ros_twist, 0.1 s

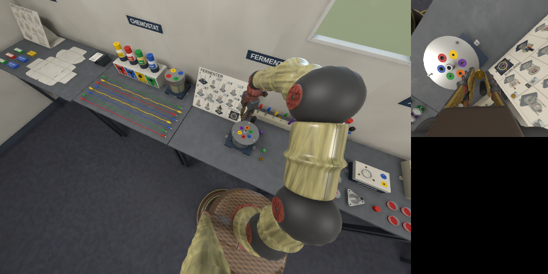R 593 200 987, -1 0 -100, 71 70 -1, 24. Base. Camera 35 219 1722, 40 17 -90, 40 -92 0

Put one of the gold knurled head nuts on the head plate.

twist: {linear: {x: -0.021, y: -0.079, z: 0.022}, angular: {x: 0.01, y: 0.01, z: 1.29}}
gripper: {position: 0.014}
cmd_vel: {linear: {x: 0.000, y: 0.000}, angular: {z: 0.00}}
